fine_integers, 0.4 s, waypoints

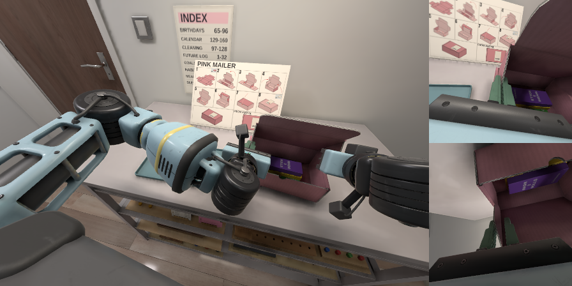R 551 -182 143, 81 -5 -59, 5 100 -1, 18. L 554 27 127, 95 -5 -31, -6 -100 -2, 2. Base. Camera 215 27 426, 70 24 -67, 33 -95 0
55067,-18209,14286,445,22022,-421,1812,55384,2711,12667,25306,-998,18292,217,0,0,0

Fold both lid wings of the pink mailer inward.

51618,-17987,14399,441,23453,-437,1794,55398,2691,12685,25218,-1016,18371,301,0,-7,0
